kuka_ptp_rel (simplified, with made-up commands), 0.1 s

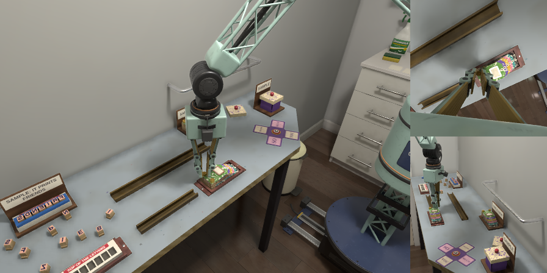R joints 35 55 87 0 38 92, 758 -506 62, 0 0 -100, -80 60 0, 15. Torso joints 158. Camera 1249 4 726, -56 -58 -59, -72 69 1

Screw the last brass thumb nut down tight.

PTP_REL {A1 -0.05, A2 0.04, A3 -0.10, A4 -0.25, A5 0.16, A6 9.15}
GRIP(9.3)
